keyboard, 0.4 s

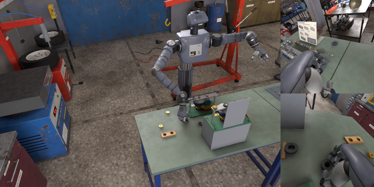R 283 1225 1198, 25 96 -11, -42 0 -91, 16, tips 17 25 107, 17 69 109, 6 44 74, -10 41 66, -21 39 60. L 924 874 1485, -15 94 -31, -90 -1 44, 30, tips 16 -16 107, 16 -78 108, 6 -43 74, -10 -40 66, -22 -39 59. Base. Camera 1230, -5 60 80, 100 9 0

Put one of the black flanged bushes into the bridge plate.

R> x14 thumb -1 -2 -3 index 1 -7 -3 middle 0 0 -4 ring 0 0 -3 little 1 0 -3
